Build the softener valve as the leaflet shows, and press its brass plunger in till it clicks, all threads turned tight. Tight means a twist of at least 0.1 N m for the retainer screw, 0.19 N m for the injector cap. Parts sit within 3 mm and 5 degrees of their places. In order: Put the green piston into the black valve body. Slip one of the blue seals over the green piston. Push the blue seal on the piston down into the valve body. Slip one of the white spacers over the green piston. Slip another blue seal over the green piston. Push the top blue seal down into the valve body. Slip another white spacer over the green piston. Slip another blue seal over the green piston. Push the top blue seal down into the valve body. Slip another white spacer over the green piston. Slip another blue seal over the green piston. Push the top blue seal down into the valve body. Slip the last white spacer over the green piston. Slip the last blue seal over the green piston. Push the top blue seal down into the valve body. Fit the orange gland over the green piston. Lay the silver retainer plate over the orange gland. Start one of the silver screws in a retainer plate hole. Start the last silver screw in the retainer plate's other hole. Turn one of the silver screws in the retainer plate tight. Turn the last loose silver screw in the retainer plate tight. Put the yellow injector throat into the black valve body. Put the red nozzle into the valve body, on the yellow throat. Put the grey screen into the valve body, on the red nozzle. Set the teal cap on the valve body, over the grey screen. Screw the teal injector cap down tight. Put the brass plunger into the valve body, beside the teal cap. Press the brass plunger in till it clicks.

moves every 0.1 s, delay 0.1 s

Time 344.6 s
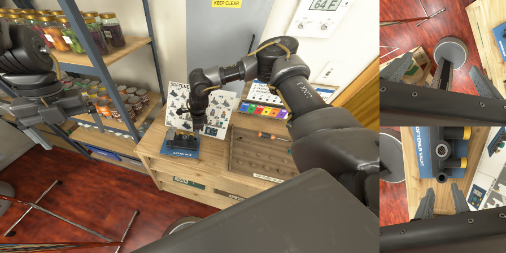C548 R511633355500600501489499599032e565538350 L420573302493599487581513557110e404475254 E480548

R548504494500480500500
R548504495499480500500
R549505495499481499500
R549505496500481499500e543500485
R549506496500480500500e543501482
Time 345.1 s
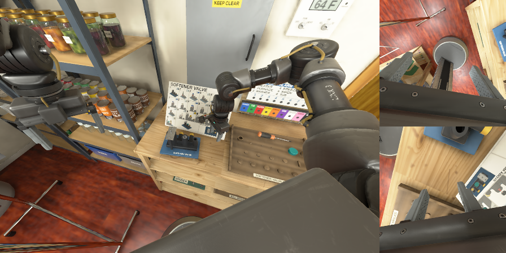C548 R535636353500600500456500590055e589539345 L420573302493599487581513557110e404475254 E480548

R547506497500481500500
R547507497500481500500
R547506498500481500500
R548506498500480500500
R549506498500480499500e539513471
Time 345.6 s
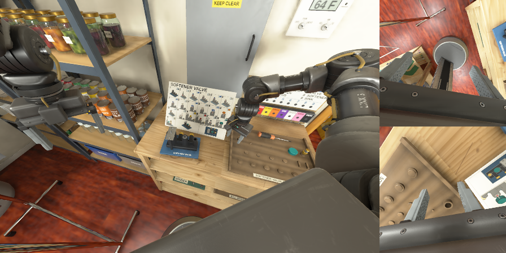C548 R561639351500600500428500569055e612542335 L420573302494599487581513557110e404475254 E480548

R549507497500480499500
R548507497500481500500
R548506497500481500500
R548506497500480499500
R548506497500480499500
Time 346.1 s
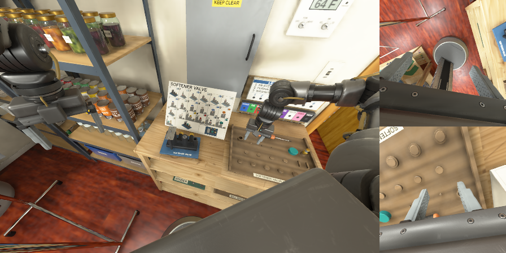C548 R586642350500600500408500540055e631547318 L420573302493599487581513557110e404475254 E480548

R548507498500480500500
R548507498500481500500
R548506497501480500500
R547506497501480499500
R547506498500480499500
